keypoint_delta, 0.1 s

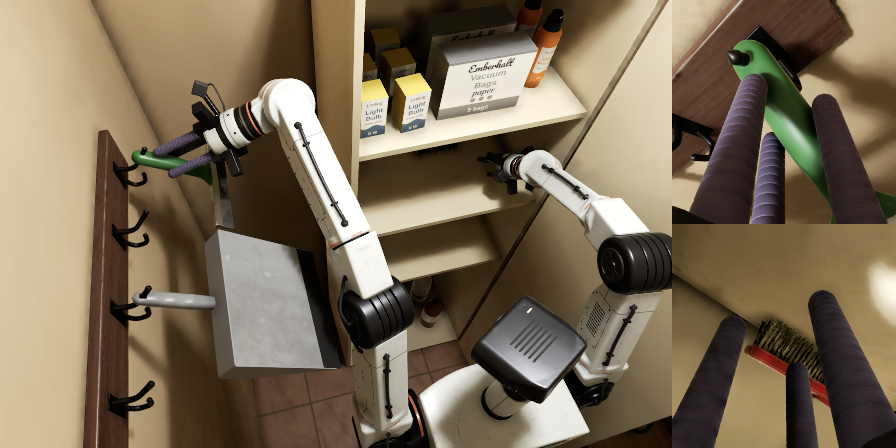R 447 1079 925, -23 69 69, 12 72 -68, 49. L -318 649 573, -91 35 -20, -3 44 90, 36. Camera 2333, -1 83 55, 100 1 0

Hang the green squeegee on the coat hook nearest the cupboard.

R500500500 L497504498501495491501504509
